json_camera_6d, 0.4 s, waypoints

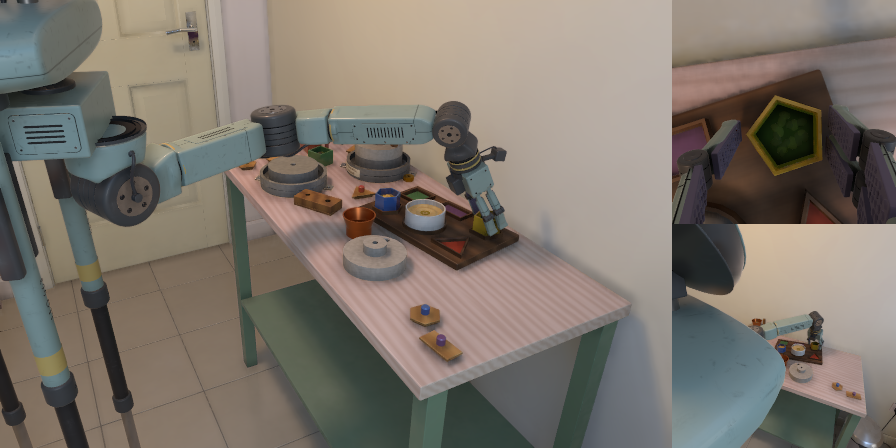R 326 -16 1267, 41 72 56, 32 46 -83, 69. Base. Camera 650, 0 -88 -48
{"arm": {"position": [0.326, -0.016, 1.267], "rotation": [0.853, -0.520, 0.042, 0.320, 0.458, -0.829], "gripper": 0.069}, "base": [0.000, 0.000, 0.000]}

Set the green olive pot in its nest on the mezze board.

{"arm": {"position": [0.326, -0.030, 1.260], "rotation": [0.853, -0.520, 0.042, 0.320, 0.458, -0.829], "gripper": 0.069}, "base": [0.000, 0.000, 0.000]}
